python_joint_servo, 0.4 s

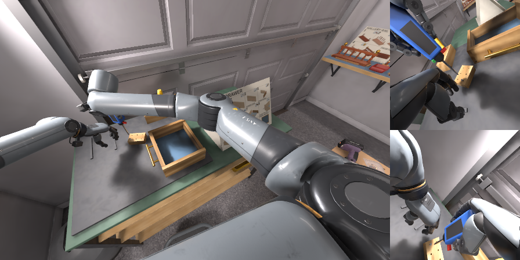R joints 81 11 -67 66 50 -64 47, 663 180 231, 4 -1 -100, 88 47 3, 34, tips -1 21 120, 25 66 124, 6 77 124, -14 68 121. L joints 66 70 -80 91 105 -35 -26, 639 249 102, 1 0 -100, -64 77 -1, 38, tips 17 -20 124, 26 -74 125, 6 -74 125, -15 -74 121. Torso joints 722. Base. Camera 125 -26 635, 62 -22 -75, -33 -94 0
right.servo_j([1.412, 0.188, -1.177, 1.159, 0.868, -1.117, 0.814])
right.gripper.move(0.034)
right.move_thumb(-0.001, 0.021, 0.120)
right.move_index(0.025, 0.066, 0.124)
right.move_middle(0.006, 0.077, 0.124)
right.move_ring(-0.014, 0.068, 0.121)
left.servo_j([1.145, 1.224, -1.397, 1.591, 1.835, -0.608, -0.447])
left.gripper.move(0.038)
left.move_thumb(0.017, -0.020, 0.124)
left.move_index(0.026, -0.074, 0.125)
left.move_middle(0.006, -0.074, 0.125)
left.move_ring(-0.015, -0.074, 0.121)
torso.move(0.722)
base.move(0.000, 0.000, 0.000)

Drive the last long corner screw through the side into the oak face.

right.servo_j([1.411, 0.180, -1.181, 1.152, 0.862, -1.113, 0.817])
right.gripper.move(0.019)
right.move_thumb(0.015, 0.066, 0.103)
right.move_index(0.023, 0.044, 0.115)
right.move_middle(0.006, 0.062, 0.120)
right.move_ring(-0.013, 0.064, 0.120)
left.servo_j([1.145, 1.224, -1.396, 1.591, 1.834, -0.608, -0.445])
left.move_thumb(0.017, -0.019, 0.124)
left.move_index(0.025, -0.073, 0.124)
left.move_middle(0.006, -0.075, 0.125)
left.move_ring(-0.015, -0.075, 0.121)
